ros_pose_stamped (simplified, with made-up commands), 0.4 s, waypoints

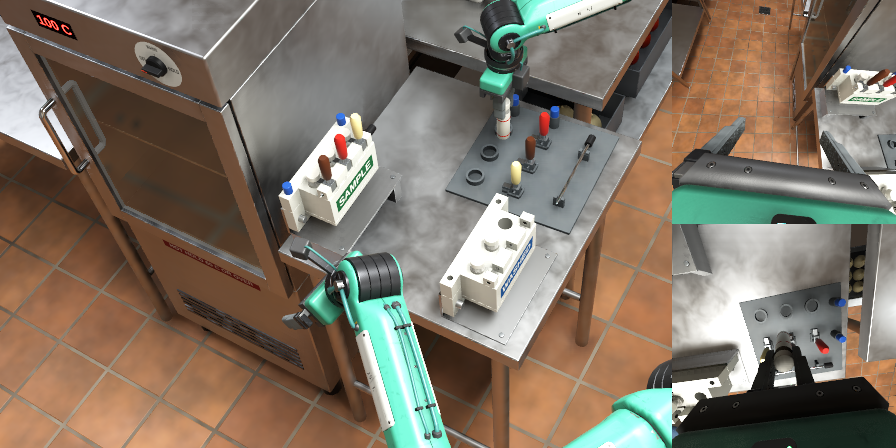R 665 -142 1027, 1 -1 -100, 17 -99 1, 25. L 611 443 1166, 64 0 -77, 0 -100 0, 110. Camera -56 895 2398, 47 -37 -80, -75 -64 -15
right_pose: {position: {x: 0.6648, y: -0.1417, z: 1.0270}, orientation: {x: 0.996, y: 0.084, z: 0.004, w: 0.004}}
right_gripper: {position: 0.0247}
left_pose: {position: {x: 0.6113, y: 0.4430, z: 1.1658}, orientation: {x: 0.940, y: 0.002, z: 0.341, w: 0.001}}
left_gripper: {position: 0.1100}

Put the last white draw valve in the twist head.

right_pose: {position: {x: 0.5782, y: -0.0189, z: 1.0680}, orientation: {x: 0.997, y: 0.075, z: 0.000, w: 0.002}}
right_gripper: {position: 0.0007}
left_pose: {position: {x: 0.6113, y: 0.4430, z: 1.1662}, orientation: {x: 0.940, y: 0.002, z: 0.341, w: 0.001}}
